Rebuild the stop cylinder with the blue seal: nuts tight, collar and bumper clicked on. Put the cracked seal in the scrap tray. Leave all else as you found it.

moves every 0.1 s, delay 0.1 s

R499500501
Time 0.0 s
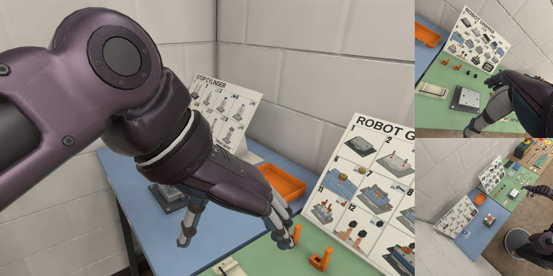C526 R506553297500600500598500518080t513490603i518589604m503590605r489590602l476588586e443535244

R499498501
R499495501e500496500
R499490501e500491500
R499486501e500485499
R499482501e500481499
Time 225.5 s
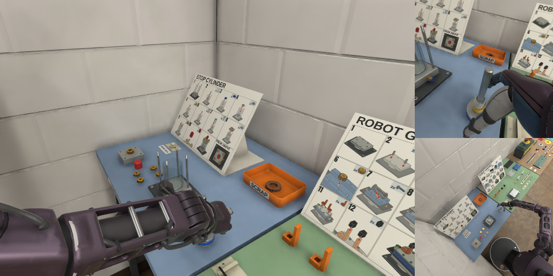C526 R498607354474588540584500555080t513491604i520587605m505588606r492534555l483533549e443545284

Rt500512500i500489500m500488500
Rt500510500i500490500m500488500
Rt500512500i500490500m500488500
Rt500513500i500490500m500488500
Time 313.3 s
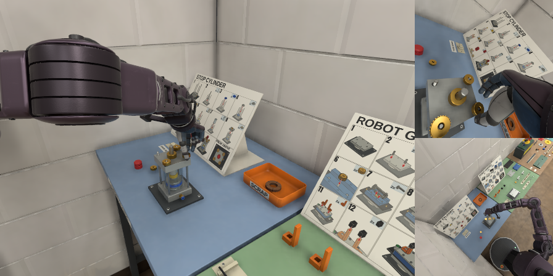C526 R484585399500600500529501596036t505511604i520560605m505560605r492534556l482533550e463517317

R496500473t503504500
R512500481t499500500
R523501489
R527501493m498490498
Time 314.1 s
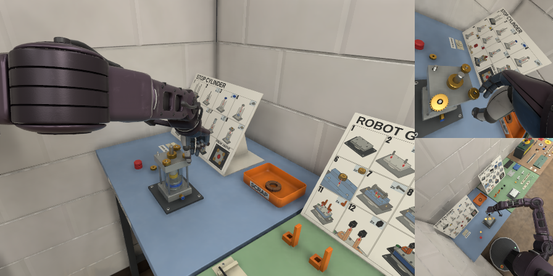C526 R489585395499600500529500596028t513519604i520561605m505558605r492534556l482533550e462518314

R479498510e500492504
R476499503
R475498489t511507501m500501501
R480498475t511510500
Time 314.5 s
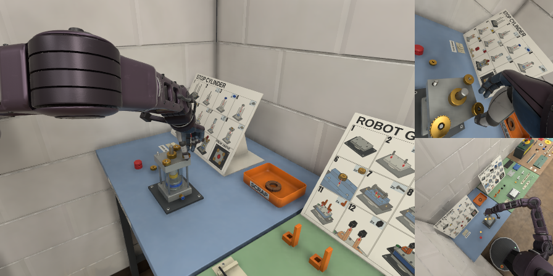C526 R484585400500600500529500596036t505511604i520560605m505560605r492534556l482533550e463515318

R496500473t503504500
R513500481t499500500
R523501489m500495499
R526501491m498489498
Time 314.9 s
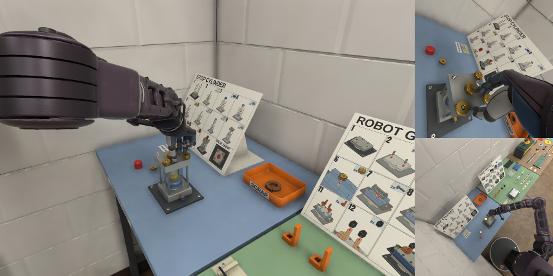C526 R481584392500600500528500596032t514520604i520560605m507569607r492534556l482533550e460516310

R519501491m498487497
Ri497490499m499493498
Ri497488499m500500499
Ri498490499m500502501
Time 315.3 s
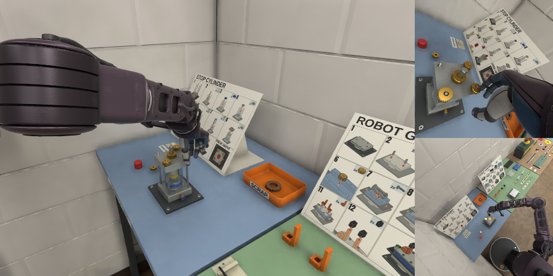C526 R488584390500600500529500596030t513519605i521566606m505558605r492534556l482533550e460517309

Ri499495499
hold
R500500504
R503500518i501500500e506496519
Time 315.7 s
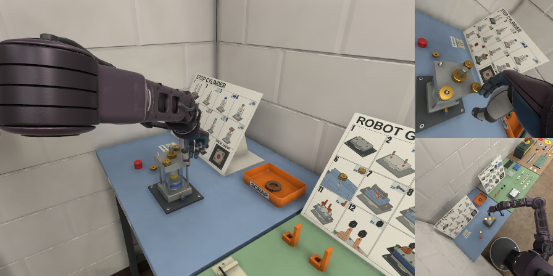C526 R488584389500600500529500596027t513519605i518557605m505560605r492534556l482533550e460517309

R504499532i501501500
R497499532i502503501
R487500520i501504501
R480499509
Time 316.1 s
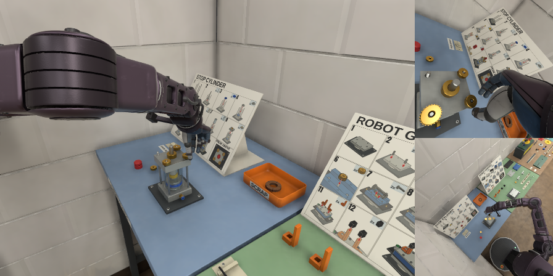C526 R489584399500600499529501596028t512517605i520557605m505560605r492534556l482533550e463516318

R476499503t506505500
R474499489t511506500e495503480
R479498475t512510500e491507466
R496499472t504505500
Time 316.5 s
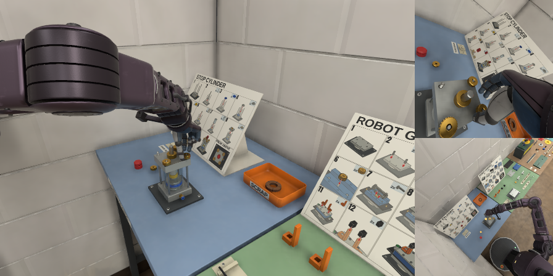C526 R481584399500600500529500596031t511515605i520560605m505560605r492534556l482533550e462515317

R513500480t499500500
R523501489
R527502494m498489498
R523502509m499487497
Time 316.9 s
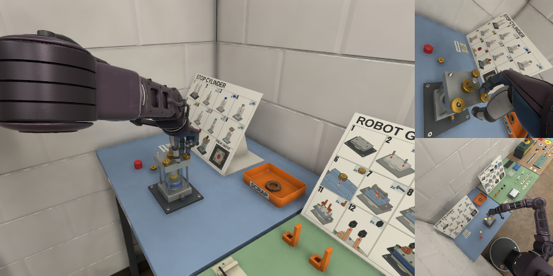C526 R483584392500600500528500596034t513519604i521563606m506570607r492534556l482533550e460517309

R515502525i497491499
R499500529i498494499m500500499
R486499521i499499500m500502501
R479498510i500501500m500503501e500492504
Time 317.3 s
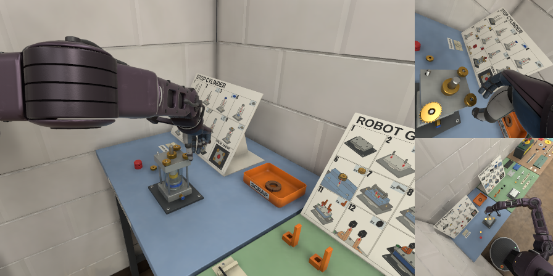C526 R489585398499600500529500596027t513519604i520559605m505557604r492534556l482533550e463518317

R476498504e499492500
R476498489t510507500
R480498475t510510500
R496500472t503504500
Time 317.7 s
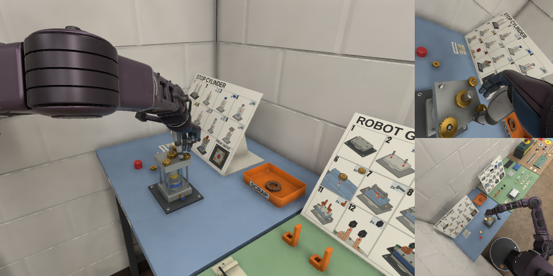C526 R481584399500600500529500596032t511516605i520560605m505560605r492534556l482533550e462515316

R512500481t499500500
R523501489m499495499
R527501494m497489498
R524502509m498486497
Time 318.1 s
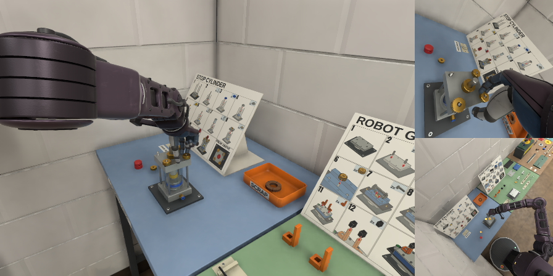C526 R483584392500600500528500596034t513519604i521562605m507570607r492534556l482533550e460516309

R517502525i496491499e509499530
R501501529i498493499m500499500e508495530
R486499521i500498500m500503501
R478498511i500501500
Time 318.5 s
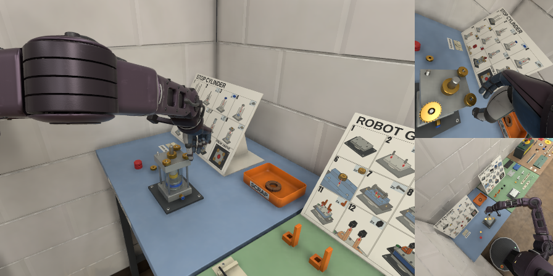C526 R489585398499600500529500596026t513519604i519559605m505557604r492534556l482533550e463516318

R475498504t505502500
R474498489t513503501i500501500e495502480
R478498475t516508501e491508466
R496499473t507505500
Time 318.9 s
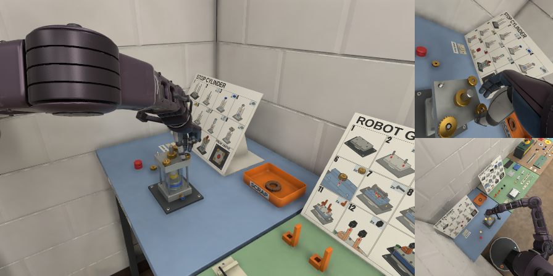C526 R482584399500600500529500596032t509515604i519560605m505560605r492534556l482533550e462515316

R513501481t500501500
R524501489t497499500
R527501493m498489498
R524501509m498486497
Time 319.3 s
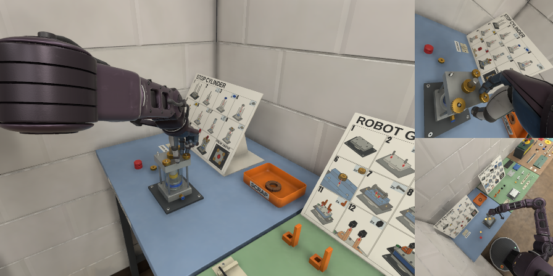C526 R483584392500600500528500596033t514519604i521561605m507570607r492534556l482533550e460517309

R518504525m499490498
R503505529i498497500m500499500
R487500521m500503501e503493514
R478498510e500491504
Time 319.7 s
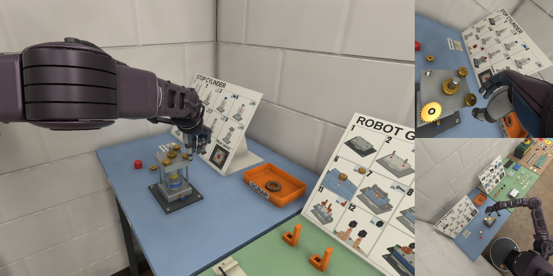C526 R489585398499600500529500596027t513518604i520560605m505557604r492534556l482533550e463518317

R476497505i501500500
R480498497t512504501
R486498490t519504502
R497497489t520507501
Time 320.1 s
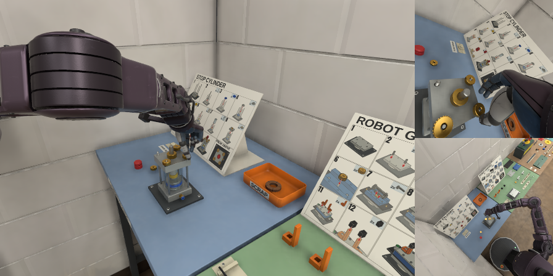C526 R484585399500600500529500596033t500514603i520560605m505560605r492534556l482533550e463515317

R509499491t505503500
R510501495t498500500
R505501498t495499500
hold
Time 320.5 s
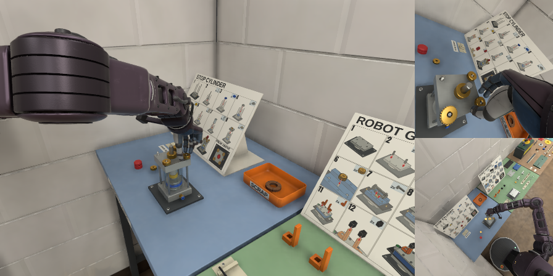C526 R484584396500600500529500596027t516520605i520560605m505560605r492534556l482533550e462516314

Rt498499500
hold
hold
R499500501
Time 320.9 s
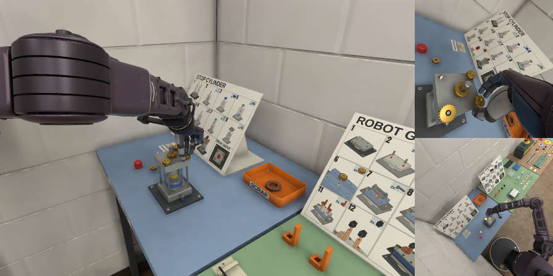C526 R485584396500600500529500596028t513519605i520560605m505560605r492534556l482533550e462516314

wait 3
Rt500506500i500496500m500495500
hold
Ri500495500m500495500
Rt500500499i500495500m500495500
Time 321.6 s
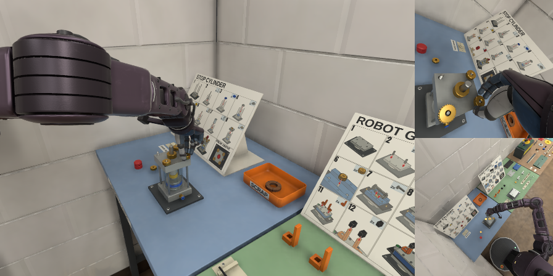C526 R485585396500600500529500596021t513523605i520556605m505556605r492534556l482533550e462516314

Ri500495500m500495500
R499500501i500495500m500495500
Ri500499500m500499500
Rt501513497i499495498m500495497r500500499l500500499
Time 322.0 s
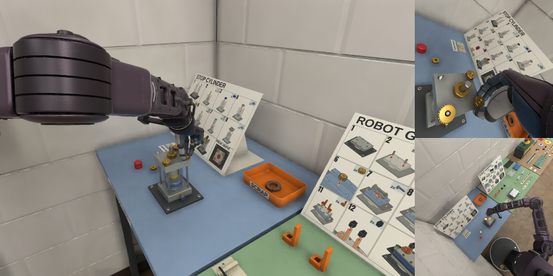C526 R485585396500600500529500596017t513522604i521552606m505551606r492534556l482533550e462516314

Rt503526491i498489496m500489494r500500497l500500498
Rt504534485i497484493m499485492
R498499501500507500500l501500498
R498499501500520500500i496483493m499484492r500500498l501501498
R498500501500530500500t506531485r500500498
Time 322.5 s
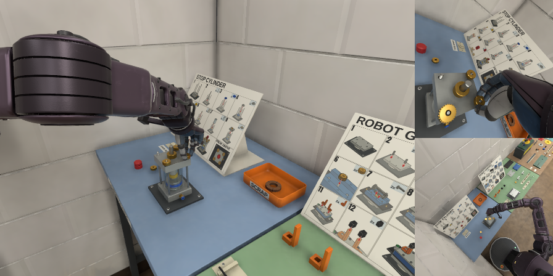C526 R485585396500600500532500595012t511526604i521551605m503550604r492534553l482533548e462516314

R498499502500535500500i496482492m503488494r500500498l500500498
R499499502500536499500i498481492m504490495r500500498l500500498
R499499501500537499500e504503514
R497499502500529500500t511530486m501488494r500500498l500500498
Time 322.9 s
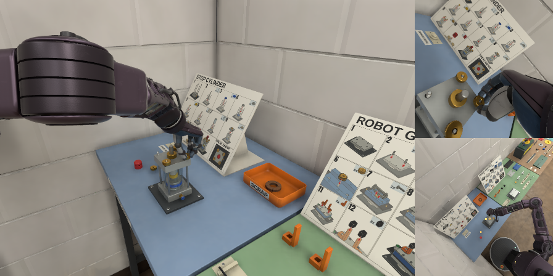C526 R485585396500600500569500572010t507527603i519552605m503547604r492534551l482533546e462517316

R496499503500516500500
R496499503t515525488i491484492m499487492r500501498l500501499
Rt510519490i492489495l500501499
hold
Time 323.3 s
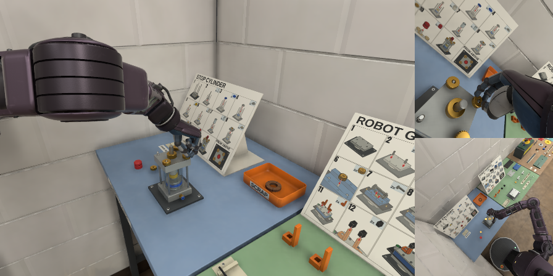C526 R486584395501600500586500552000t505537600i524548604m506548605r492534549l482534544e463517320

Rt510518491r500501499
Rt509511496i498491496m499493495r500500501l500500501
Rt508496502i498501499m500503499r500501504l500499503
Rt508484504i499508500m500511500r500499504l500499504
Rt508482505i499509501m500512502r500498504
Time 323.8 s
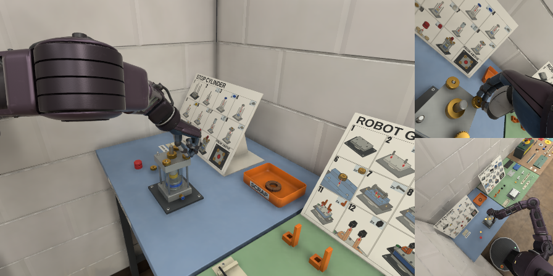C526 R486584396501600500586500552001t505536600i520551605m506549604r492535550l482534545e463517320

Rt510479505i500509501m499510502r500498503
Rt512481504i500504500m499503501l500500501
Rt512482503i500501500r500501503l501499503
R499501500500499500500t502497501i500499500
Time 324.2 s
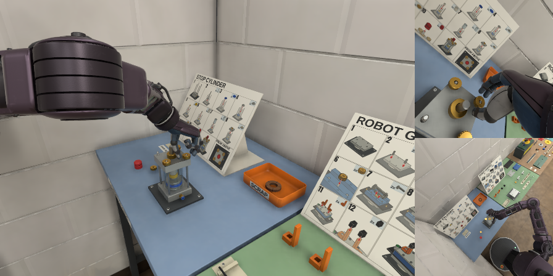C526 R485584396500600500585500552031t515516605i520560605m505560606r492533554l482533547e463517320

R499500500500494500500t497504500
R498500500500486500500t495507499
R499499500500473500500
R499499500500463500500
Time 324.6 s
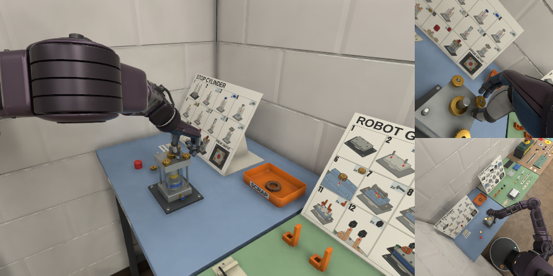C526 R485585396500600500578500563029t513518605i520559605m505559606r492534556l482532550e463517318

R499499500500460500500e496489491
R499500500500462500500
R499498502501471500500
R499498502501484500500
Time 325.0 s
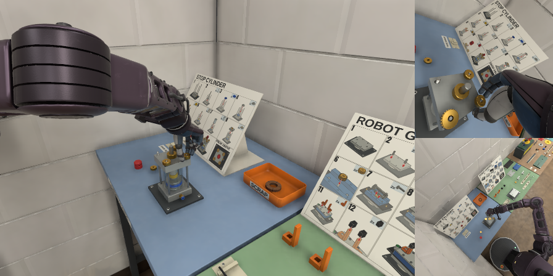C526 R485585396500600499537501593027t513519604i520559605m505559606r492534556l482532550e462514315

hold
R499500500
hold
hold
Rt500504500i500495500m500494500
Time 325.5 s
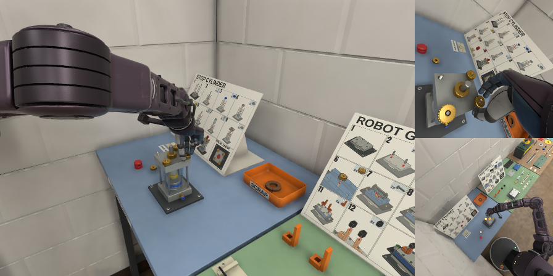C526 R485585396500600500528500596027t513519604i520559605m505559606r492534556l482532550e462515315

hold
Ri500494500m500494500
Rt500504500i500494500m500494500
Rt500499500i500494500m500494500
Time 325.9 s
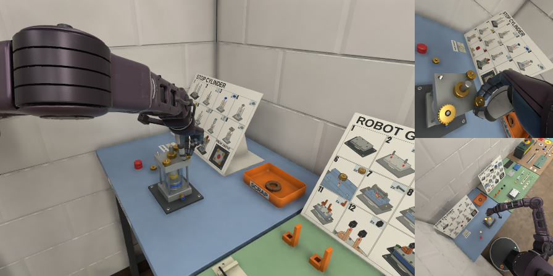C526 R485585396500600500528500596018t513522604i520554606m505553606r492534556l482532550e462515315

Ri500498500m500496500
Rt502517495i499492497m500492496r500500499l500500499
Rt504534485i497485493m499486491r500500497l500500498
R498500499500502500500t506543475i496479489m499480487
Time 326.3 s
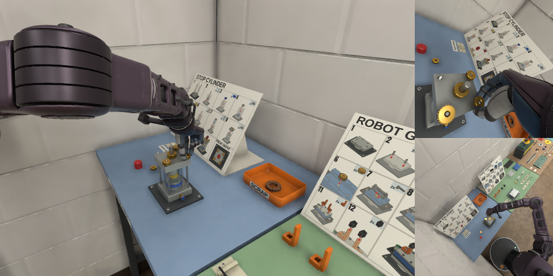C526 R485585396500600500528500596014t513523604i520551605m505550606r492534555l482533550e462515315

R498500500499513500500l501500498e500504497
R498500500499526500500i496477489m500480488r500500498l501500498
R498500501499536499500r500500498
R499499501500539499500t510539476m500479487r500500498l500500498
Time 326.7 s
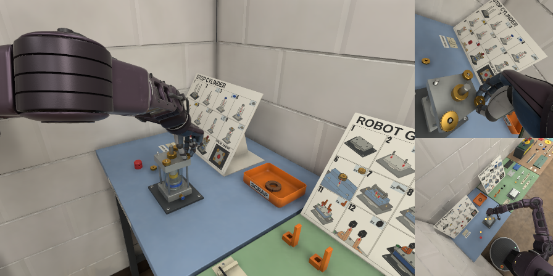C526 R485585396499600499549501587010t508527603i521550605m504550605r492534552l483533547e462516314

R499499501501530499500
R499499500501515499500t515539477i495480490m499478487r500500498l500500498
hold
Rt518537477i495479489r500500498l500501498
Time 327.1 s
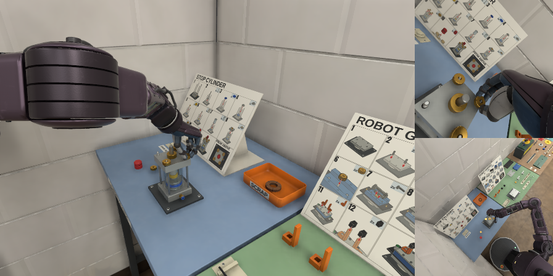C526 R485585396500600500575499566007t504529602i522548605m505549605r492534550l483533545e463518316

hold
Rt513526488i495485493m499485492
R498498501t503507499i500496499m500496499r500500501l500499501
Rt500499500i501501500m500502500l500499501
Rt500497500i502503500m499504500
Rt501495500i501506500m499506500r500500501l500500501
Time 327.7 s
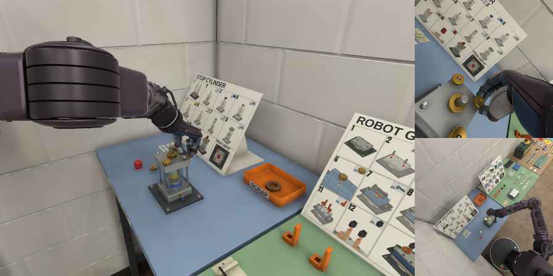C526 R485585396501600500575499566010t503527603i521550605m506550605r492534549l482533544e463518317

Rt506489501i501512500m500512500r500500502
Rt509489502i499510500m500511500l500501503
Rt507494501i498506500m500506500l500500503
Rt504499501i498501500m500501500r500500502
